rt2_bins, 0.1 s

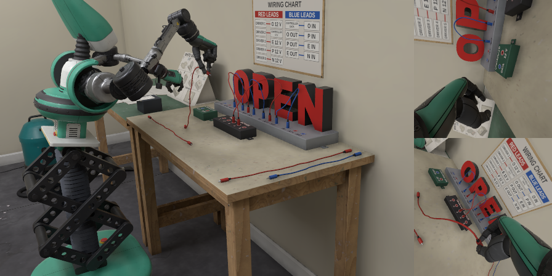R 465 -332 313, 5 -17 -98, 94 35 -2, 0, tips 14 36 124, 16 58 125, 7 44 64, -10 43 57, -22 41 52. L 543 190 139, 22 64 -73, -96 29 -4, 11, tips 15 -29 124, 15 -66 126, 6 -44 74, -10 -40 66, -22 -39 60. Base. Camera -259 -1800 578, 41 86 -31, 89 -45 -6

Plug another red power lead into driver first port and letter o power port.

0 129 133 136 128 128 128 255 128 128 128 128 128 128 128 128 128 128 128 128 128 128 128 124 112 125 117 131 127 225 128 128 128 128 128 128 128 128 128 128 128 128 128 128 128 128 128 128
